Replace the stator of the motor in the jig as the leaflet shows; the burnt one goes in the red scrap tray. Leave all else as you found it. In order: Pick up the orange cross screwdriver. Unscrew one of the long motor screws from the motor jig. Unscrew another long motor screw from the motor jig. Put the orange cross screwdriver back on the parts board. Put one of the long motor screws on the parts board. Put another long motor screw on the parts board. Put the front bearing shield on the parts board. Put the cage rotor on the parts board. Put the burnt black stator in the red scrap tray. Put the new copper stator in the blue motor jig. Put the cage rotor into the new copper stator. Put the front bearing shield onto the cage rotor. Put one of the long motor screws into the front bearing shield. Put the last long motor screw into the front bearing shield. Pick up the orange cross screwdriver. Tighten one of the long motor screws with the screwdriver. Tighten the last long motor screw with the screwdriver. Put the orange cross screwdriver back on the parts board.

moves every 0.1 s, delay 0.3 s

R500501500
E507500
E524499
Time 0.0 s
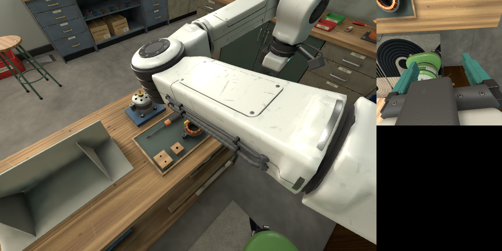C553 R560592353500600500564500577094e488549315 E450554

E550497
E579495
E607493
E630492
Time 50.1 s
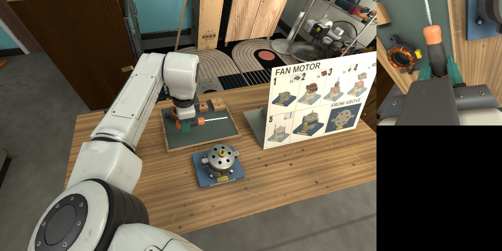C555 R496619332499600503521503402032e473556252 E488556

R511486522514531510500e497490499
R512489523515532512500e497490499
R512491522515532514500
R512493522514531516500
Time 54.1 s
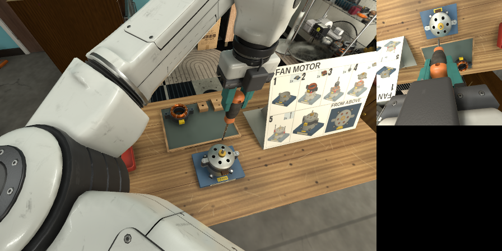C555 R531575312500600500403500477031e472539260 E488556

R512501492
R505500496
hold
hold
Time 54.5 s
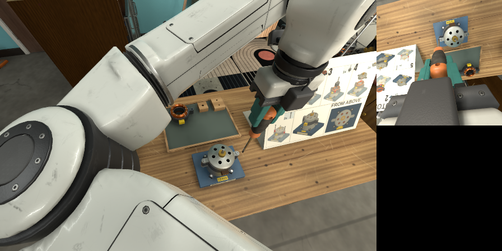C555 R542576304500600500403500477031e474537263 E488556

R498501502500510500500
R495503504501522500500
R492504506501531499500
R492505506501535499500
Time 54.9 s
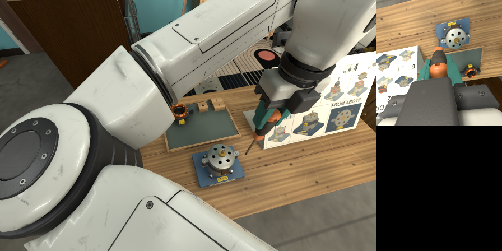C555 R543576303500600500403500477031e474537263 E488556

R494507505501529500500e496499494
R496509503501519501500e496493495
R498509502501509500500e499495497
R499509501500503500500
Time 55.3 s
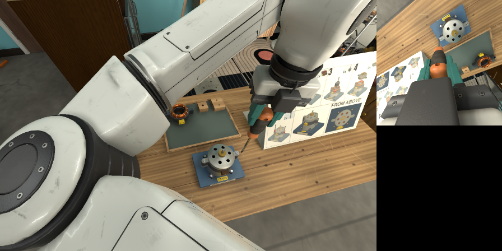C555 R540578306501600501401501517031e473539261 E488556

hold
hold
R500502499500478500500
R499502500500455500500
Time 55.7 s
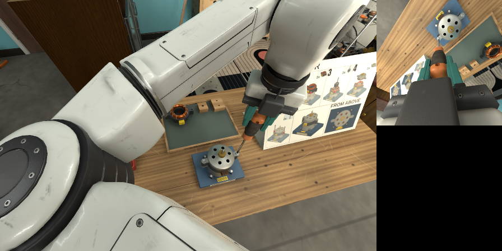C555 R539583307501600501406500534031e472539259 E488556

R499502500500445500500e500504500
R499502500500444500500e499495500
R500502499500443500500
R500501499500443500500e499498500
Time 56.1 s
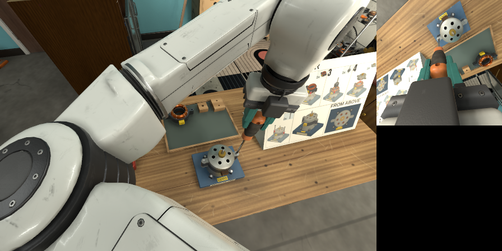C555 R539583307500600502400500495031e472540259 E488556

R500501499500444500500
R500501499500444499500
R500501499500444499500e501505500
R500501499500444500500
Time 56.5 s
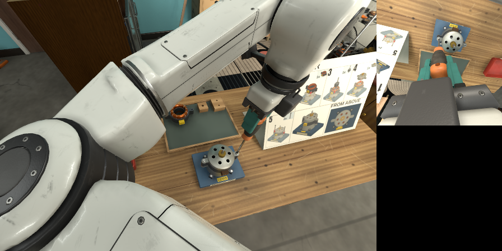C555 R538582306499600501435500424031e472538260 E488556

R501501499500444500500e499496500
R501501499500444500500
R501501499500444499500e500501499
R501501499500444499500
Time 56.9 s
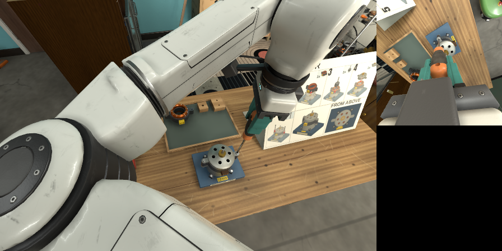C555 R538582306498600500499500400031e473539260 E488556

R501501499500444500500e499503499
R502501499500444500500
R502501499500444500500e499498499
R501501500500444500500e497495497
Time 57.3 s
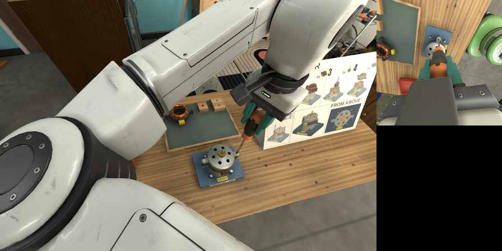C555 R538583306499600499578500438031e473539260 E488556

R501501500500445499500
R501501500500445500500
R502501500500444500500e501504500
R502501500500444500500
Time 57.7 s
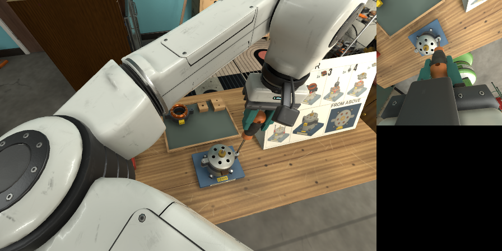C555 R539582306500600498599500514031e472538260 E488556

R501501501500444500500
R501501501500445500500e499498499
R500501501500445500500e499492499
R500500501500448500500
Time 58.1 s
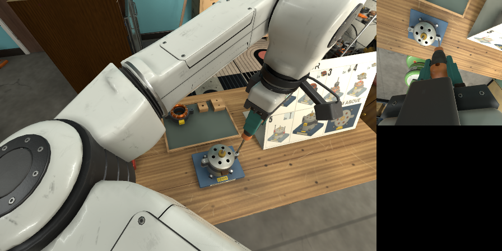C555 R539582306501600499567500575031e472539259 E488556

R500497500500466500500
R500494500500491500500e502505502
R500494499500522500500e500502501
R500498499500545500500e499500500
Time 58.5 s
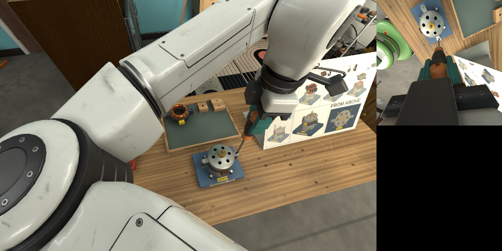C555 R539583306502600500488500599031e472539259 E488556

R500499499501557500500
R500499499500559500500
R500499499500559500500e499497500
R500499499500559500500
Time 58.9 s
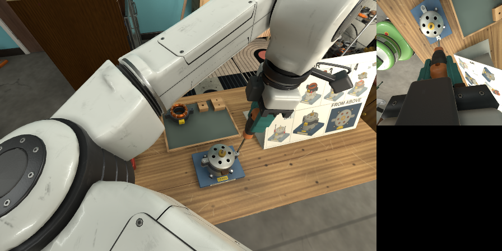C555 R539580306502600500516500599031e472538259 E488556

R499500499500559500500
R499500500500559500500
R499499500500559500500
R499499500500559501500
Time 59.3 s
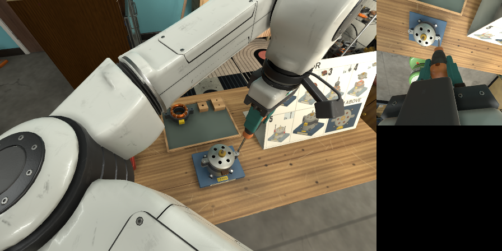C555 R539580306501600499585500553031e472538260 E488556

R499500500501559501500
R499500500501559500500
R499499501500559500500e500496500
R500499501500560500500
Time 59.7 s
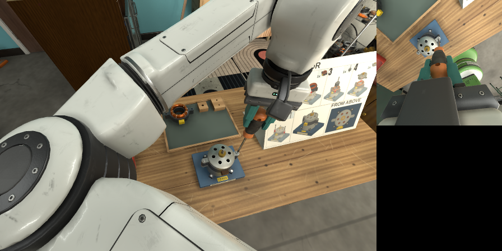C555 R539580306499600498592500461031e473538260 E488556

R500499501500560500500e500502500
R500500500500559500500
R500500501500559500500
R501499501500559500500
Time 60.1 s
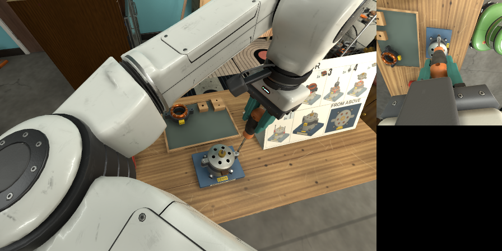C555 R538581306499600500530500405031e473538260 E488556

R501499501500559500500e499496499
R501499501500559500500
R501500500500559500500
R501501500500555500500
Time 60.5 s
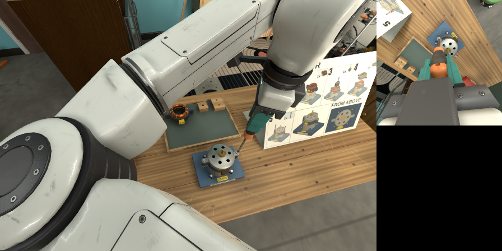C555 R538580306499600501458500409031e473539260 E488556

R501503500501536500500
R500505500e498500497
R500504500500503500500e499498499
hold
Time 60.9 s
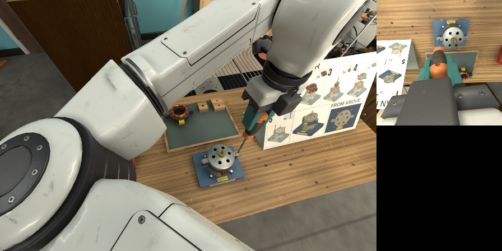C555 R539581307500600502403500477031e472539260 E488556

hold
hold
R500501500
R500502500500495499500
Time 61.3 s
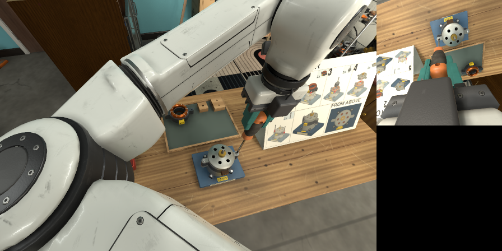C555 R539582307499600502401500483031e472538259 E488556

R499502500500476499500
R499502500500454500500
R499502499500443500500e500503500
R499502499500440500500e499494500
R500502499500440500500
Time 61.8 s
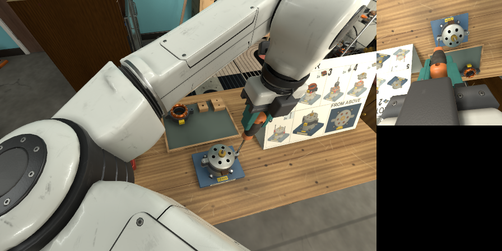C555 R538582307500600502407500462031e472539259 E488556

R500502499500440500500e501500501
R500502498500440500500
R500502498500440499500
R501502499500440499500e501505500
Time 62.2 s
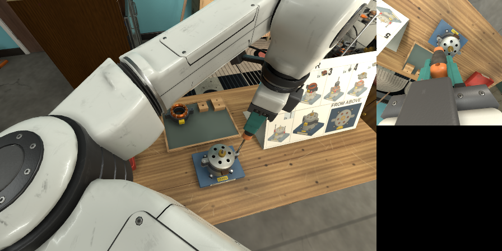C555 R538582306498600501467500405031e472537260 E488556

R501502499500440499500e499495499
R501502499500439500500
R502502499500439500500e500501500
R502502500500440500500
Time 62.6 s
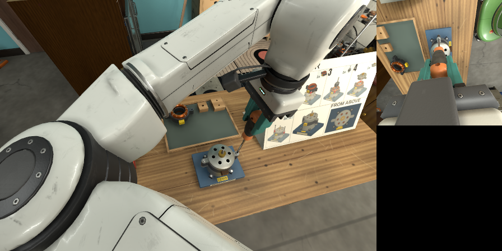C555 R538582306499600500540500409031e473539260 E488556

R502502500500440499500
R501502500500440499500e500504498
R502502500500440499500e499496498
R502502500500440500500
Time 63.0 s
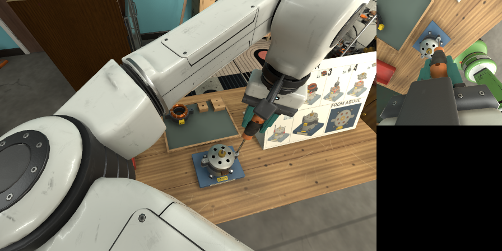C555 R539582305499600499596500471031e472538260 E488556

R502502501500440500500e500500500
R501502501500440499500
R501502501500440499500
R501502501500440500500e500505499
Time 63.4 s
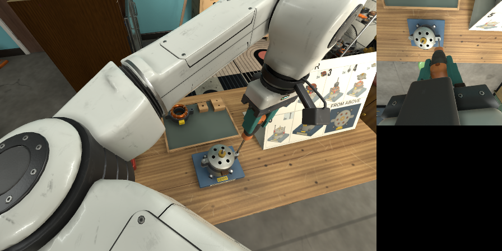C555 R539582305501600499578500562031e472538260 E488556

R501501501500444500500
R500498500500463499500
R500495500500489499500
R500495499500521500500e500494501
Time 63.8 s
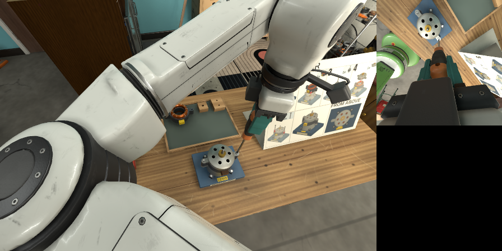C555 R539582306501600500515500599031e472539260 E488556

R500497499501545500500e499492500
R500499499500556500500
R500499499500559500500
R500500499500559500500
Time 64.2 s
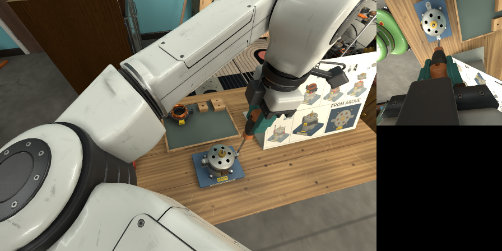C555 R539581306502600500497500600031e472539259 E488556

R499500498500559500500
R499500499500559500500
R499499500500559500500
R499499500500559500500
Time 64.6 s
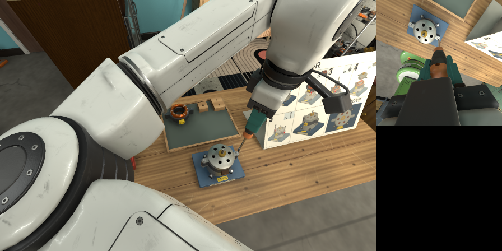C555 R539580306502600499578500562031e472538260 E488556

R499499500501560500500e500496500
R499500500501560500500
R498500500501559501500
R499500501500559501500
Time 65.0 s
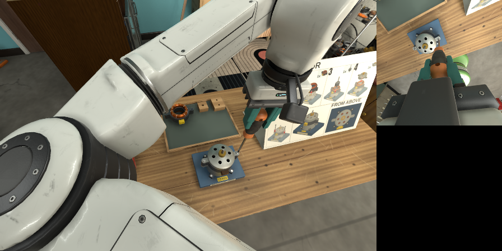C555 R539580305500600498600499492031e473539260 E488556

R499499501500559500500
R500499501500559500500
R500499501500559500500
R501499501500559500500
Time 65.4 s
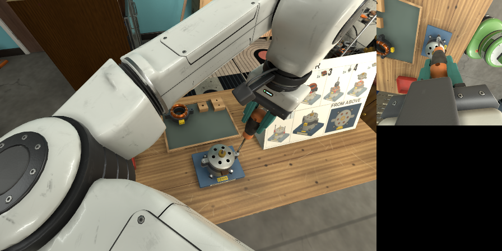C555 R538581306499600499550500413031e473538260 E488556

R500500501500559500500e498497498
R501500501501559500500
R501499501500559500500e499504499
R501499501500560500500
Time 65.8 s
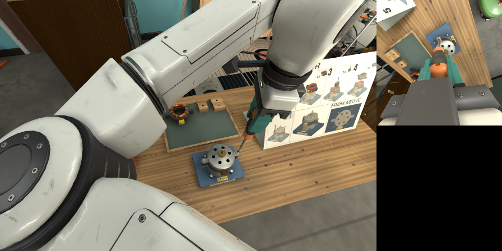C555 R538581306498600500478500402031e473538260 E488556

R501500500500556500500
R501503500500535500500e498496498
R500506500500514500500
R500504500e498495498
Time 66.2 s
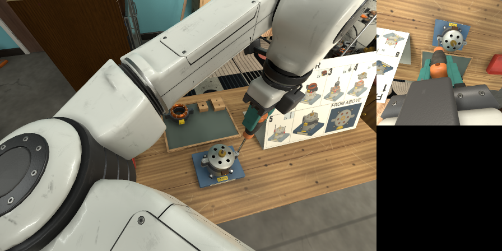C555 R539580307499600501412500453031e472539260 E488556

hold
hold
R500502500500476500500
R499502500500452500500
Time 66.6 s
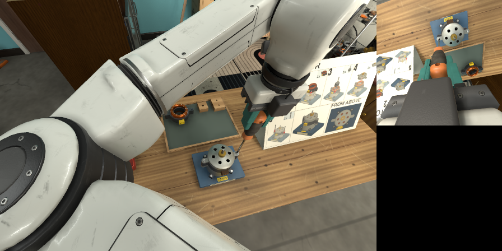C555 R539582307500600502401500483031e472537259 E488556

R499502499500441499500e500505499
R499502499500440499500
R500502499500439500500
R500502499500439500500e500503500
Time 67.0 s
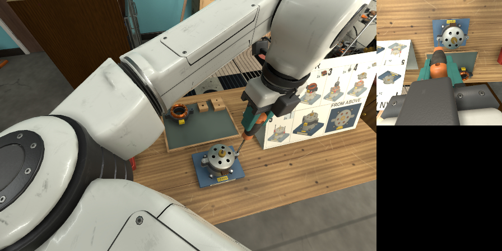C555 R538582307499600501417500444031e472538259 E488556

R500502498500440500500e499496499
R501502498500440499500
R501502499500440500500e501501501
R501502499500439500500
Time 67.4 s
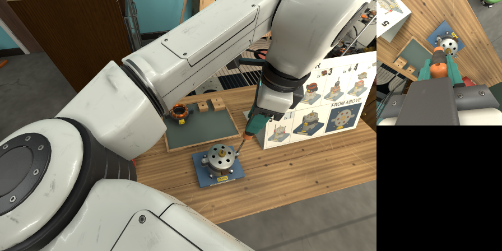C555 R538582306498600500478500403031e472539260 E488556

R501502499500439499500e499504498
R502502499500440499500e500502499
R502502500500440499500e498496498
R502502500500440500500
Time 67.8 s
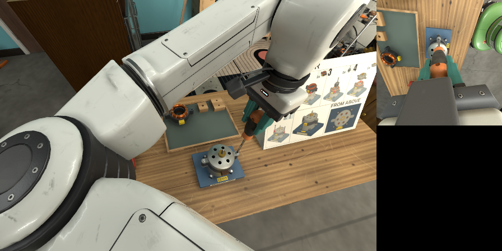C555 R538582306498600499559500419031e472539260 E488556

R502502500500439499500
R502502500500439500500e500505499
R502502501500440499500
R502502501500440499500
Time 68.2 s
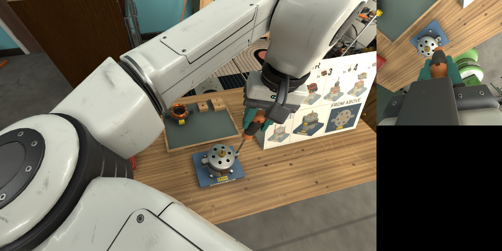C555 R539582305500600498600500502031e472538260 E488556

R501502501500440500500e498498498
R501502501501440500500e498493498
R501502501501439500500
R501501501500443500500
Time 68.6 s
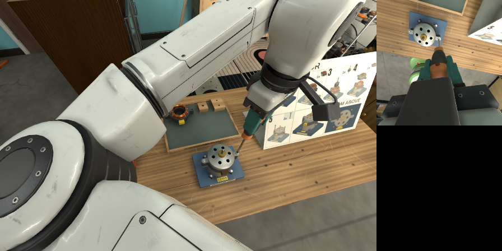C555 R539582306501600499572500570031e473540260 E488556

R500498501500463499500
R500495500500489499500
R500495499501521500500
R500498499501545500500
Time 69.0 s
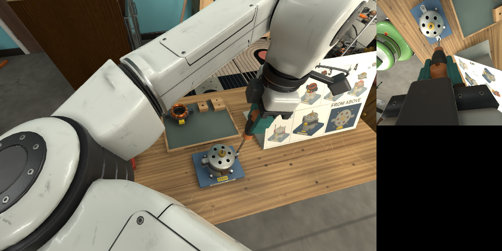C555 R540582306501600500496500600031e472538260 E488556

R500499499500556500500
R500499499500559500500
R500499499500559501500e502497503
R499500498500559501500
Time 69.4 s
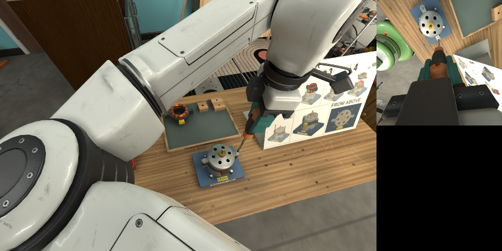C555 R539581306502600500526499597031e472539259 E488556

R499500499500559500500e499494500
R499500499500559500500
R499499500500559500500e501505501
R499499500500560500500
